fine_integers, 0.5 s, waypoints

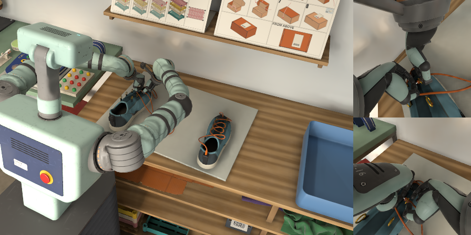R 627 -1 71, -49 41 -77, 87 13 -48, 6, tips 15 26 91, 15 52 91, 5 37 62. L 628 23 77, -8 -9 -99, -100 -1 8, 0, tips 15 -33 91, 16 -43 92, 6 -38 53. Base. Camera -445 -619 1123, 66 28 -70, 43 -90 5
62663,-64,7120,-17218,-17471,699,569,1491,2609,9103,1491,5205,9140,543,3670,6195,62781,2335,7659,21480,-21214,69,0,1490,-3255,9092,1580,-4347,9227,552,-3806,5269,0,0,0

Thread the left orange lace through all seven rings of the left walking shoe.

62916,-1140,7568,-16877,-17369,281,562,1499,2617,9104,1491,5196,9130,541,3687,6177,62830,3425,8156,21771,-21455,-461,40,1586,-4055,8596,1781,-3554,8731,551,-3808,5259,1,-8,1
